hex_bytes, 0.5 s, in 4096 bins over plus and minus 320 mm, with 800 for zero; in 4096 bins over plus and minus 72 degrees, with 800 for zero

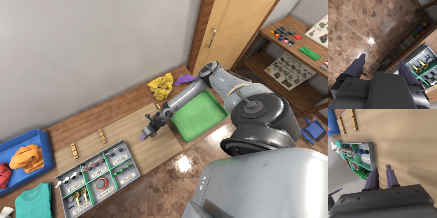R -139 840 184, -57 74 -35, 56 67 49, 24. L -316 752 -343, 0 100 0, -87 0 49, 94. Base. Camera 931, 0 90 43, 100 0 0

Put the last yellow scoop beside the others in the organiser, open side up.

91E92173177882CCD2BFB800800800800800800000800800800
